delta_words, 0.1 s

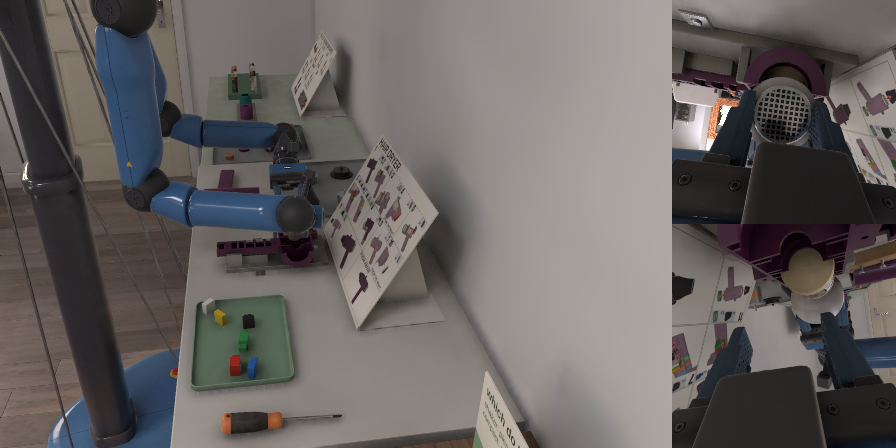R -68 683 1246, 4 50 86, -100 -1 5, 65. L -110 724 1370, 13 56 -82, 99 0 16, 50. Base. Camera 802, 0 49 87, 100 -1 0

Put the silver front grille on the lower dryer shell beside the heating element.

R right 0 L down 4 close 10 B500500500
